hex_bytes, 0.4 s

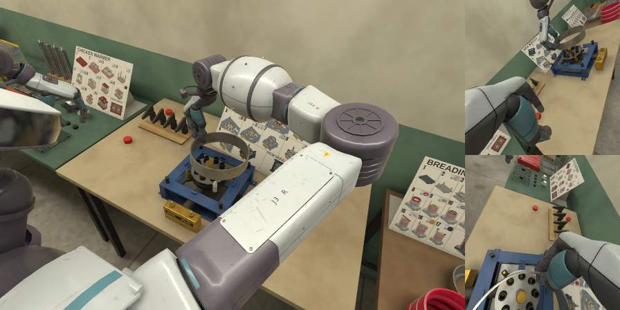R -77 561 698, 21 94 -28, -57 35 75, 0, tips 21 47 153, 34 63 155, 9 66 154. L -514 528 715, -1 100 1, -88 -1 -47, 20, tips 22 -30 153, 23 -87 155, 9 -54 93. Base. Camera 768, 4 68 74, 100 -6 0

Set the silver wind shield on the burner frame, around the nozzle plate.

899A2AA137F97AF70DFFF800800800800800800800800800800800800800800800D47800800800800800800800800800800800800
